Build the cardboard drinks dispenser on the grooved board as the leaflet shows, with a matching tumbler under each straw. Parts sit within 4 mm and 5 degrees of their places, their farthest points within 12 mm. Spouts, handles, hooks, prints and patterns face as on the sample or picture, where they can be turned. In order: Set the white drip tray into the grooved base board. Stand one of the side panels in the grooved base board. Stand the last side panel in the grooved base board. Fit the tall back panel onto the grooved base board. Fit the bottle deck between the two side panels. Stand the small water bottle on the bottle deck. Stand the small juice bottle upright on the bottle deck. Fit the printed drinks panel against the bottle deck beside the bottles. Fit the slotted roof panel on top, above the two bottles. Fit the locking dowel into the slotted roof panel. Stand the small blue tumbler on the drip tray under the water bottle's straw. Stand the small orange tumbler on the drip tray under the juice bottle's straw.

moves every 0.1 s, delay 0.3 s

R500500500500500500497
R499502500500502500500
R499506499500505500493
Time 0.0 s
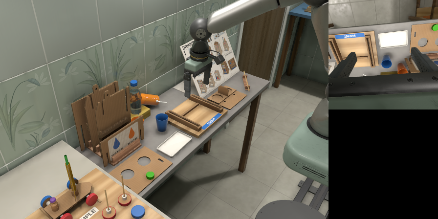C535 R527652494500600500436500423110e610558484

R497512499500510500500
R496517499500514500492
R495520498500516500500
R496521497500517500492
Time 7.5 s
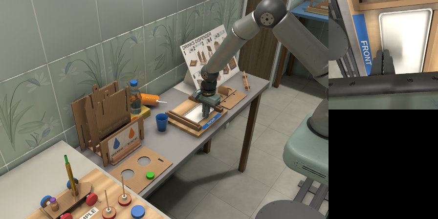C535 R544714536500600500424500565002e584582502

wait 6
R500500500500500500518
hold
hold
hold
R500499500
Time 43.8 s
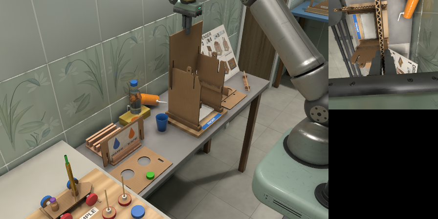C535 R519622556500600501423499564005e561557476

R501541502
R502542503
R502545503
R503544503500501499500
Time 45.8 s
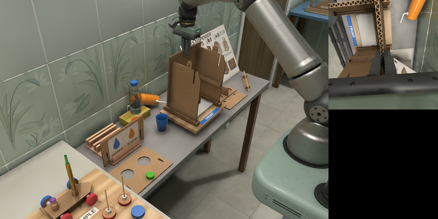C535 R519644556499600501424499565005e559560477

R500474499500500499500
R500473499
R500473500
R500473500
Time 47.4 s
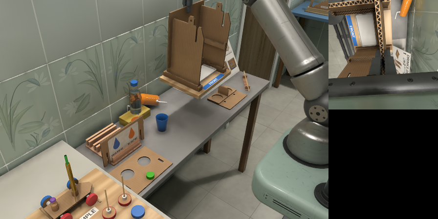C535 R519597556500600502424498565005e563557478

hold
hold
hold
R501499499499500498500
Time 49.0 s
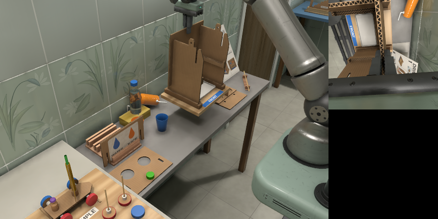C535 R520621555500600501424499565005e562555474

R502531498498500499500
R502530498
R502526498
R501518499
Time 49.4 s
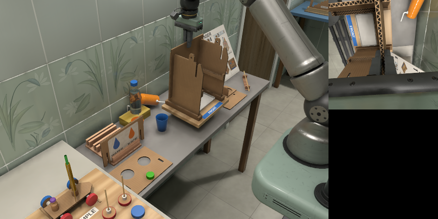C535 R521635555500600501424499565005e561556475

R500510500
R499507501
R498505502
R497504502
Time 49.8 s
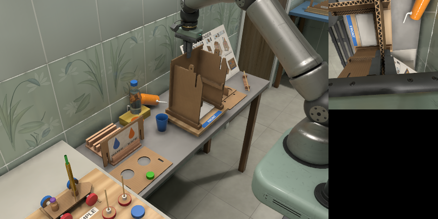C535 R521647554500600501424499565005e559559477

R497505502
R497505502500500499500
R498504501
R499502501
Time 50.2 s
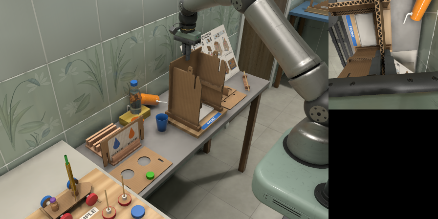C535 R520650555500600499424501565005e558562479

hold
hold
R499501498501500499500
R497503497
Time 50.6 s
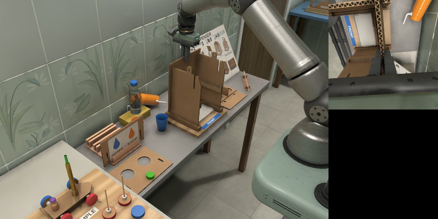C535 R519652556501600499424501565005e557564480

R498507498
R499510499
R500514499
R499516498
R500514499
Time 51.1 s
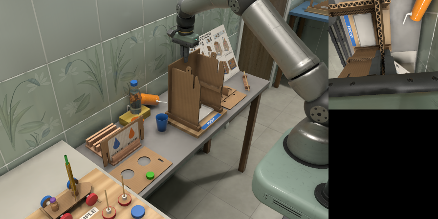C535 R518652555501600501424501565005e556564479

R500511499499500499500
hold
hold
R499509498500500499490
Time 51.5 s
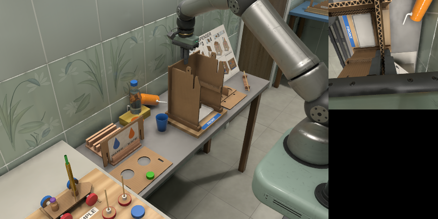C535 R519655556501600501424500565005e556565480

R500510499
R500512499
R500514499
R499515499
R500516499499500499500
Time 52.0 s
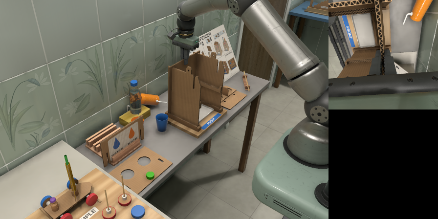C535 R519655556501600501424500565005e556565480

R502515501
hold
hold
R501510499
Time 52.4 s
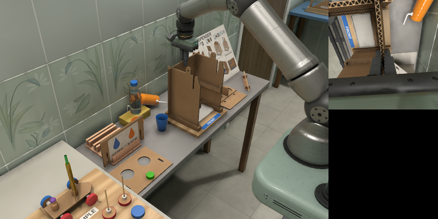C535 R518657556501600501424500564005e556565480

R501506499
R501502499
R501500499499500500519
R501499499
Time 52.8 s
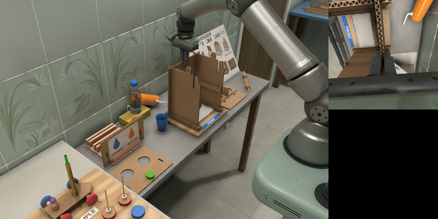C535 R518657556501600501423500564005e556565480

hold
hold
hold
hold
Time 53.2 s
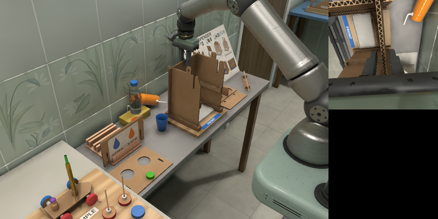C535 R519656555501600501423500564024e556565480

R500487500
R501474501
R505475503500497500500
R511485507500494500500
R519493512500489500500
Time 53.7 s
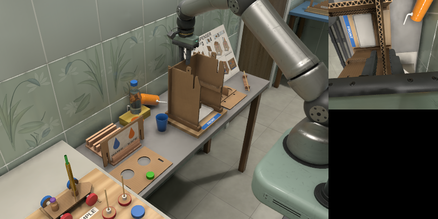C535 R519652556501600500423500564024e556564480

R527497516500485500500
R531500519500483500500
R532500520500483500500
R532500520500482500500
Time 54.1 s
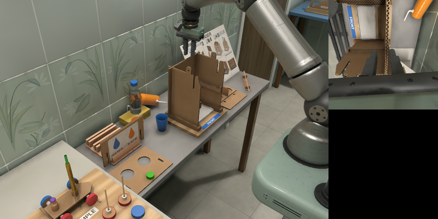C535 R525646559501600501416500554024e560561480

R532501519500482500500
R531505518500482500500
R528510517500482500500
R524518515500482500500
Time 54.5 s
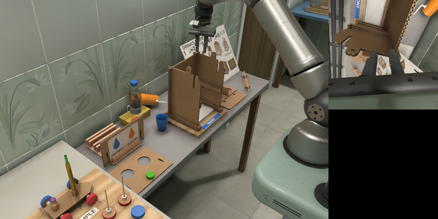C535 R539646568501600501405500530024e568561486

R520525512500482500500
R518531510500482500500
R517533510500483500500
R518533511500483500500
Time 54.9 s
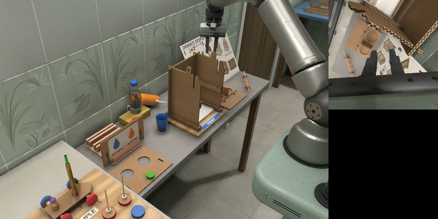C535 R549651574500600501400500506024e574564492

R518532511500482500500
R517533510500482500500
R517533510500482500500
R518533510500482500500
